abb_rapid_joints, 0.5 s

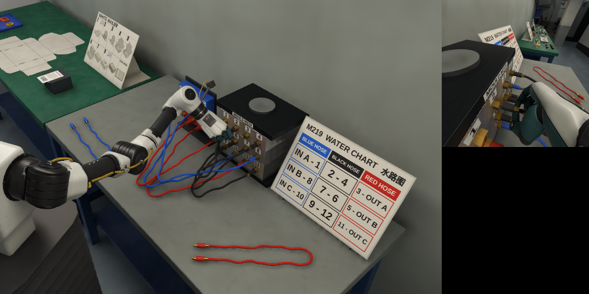R joints 61 7 41 -43 -92 121, 644 -448 1025, 43 -27 -86, -53 -85 0, 0, tips 16 38 106, 18 57 108, 7 45 63, -10 42 56, -22 42 51. Torso joints 363. Base. Camera -554 -852 2010, 73 26 -64, 34 -94 1
MoveAbsJ [61.5,7.3,40.7,-42.5,-92.3,121.4], vmax, fine, tool0;
g_MoveTo 0.0;
Set_thumb [16.1,37.8,105.8];
Set_index [18.5,56.5,107.9];
Set_middle [6.6,45.3,62.7];
Set_ring [-10.0,42.5,55.5];
Set_little [-21.9,42.0,50.5];
Set_torso [363.0];
Set_base [0.0,0.0,0.0];

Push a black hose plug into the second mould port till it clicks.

MoveAbsJ [67.3,7.1,29.5,-43.2,-87.3,124.9], vmax, fine, tool0;
Set_thumb [20.4,54.3,95.7];
Set_index [22.5,38.3,96.6];
Set_middle [6.6,45.0,63.1];
Set_ring [-10.5,42.1,56.4];
Set_little [-21.4,41.6,50.9];
Set_base [-0.3,0.1,0.0];
